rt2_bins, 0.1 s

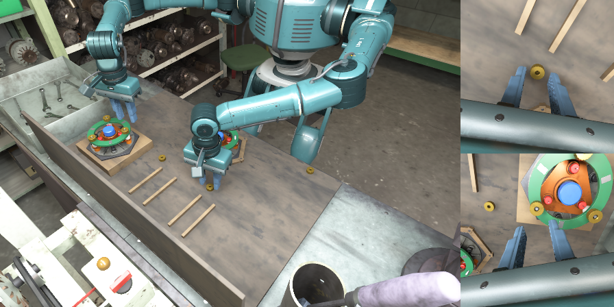R 523 -277 137, 0 0 -100, 22 -97 0, 33. L 540 12 43, 0 0 -100, 12 -99 0, 32. Base. Camera 932 313 650, -60 -36 -71, -52 86 0

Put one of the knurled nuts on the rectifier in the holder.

0 128 128 128 128 128 128 179 128 128 125 128 128 128 180 128 128 128
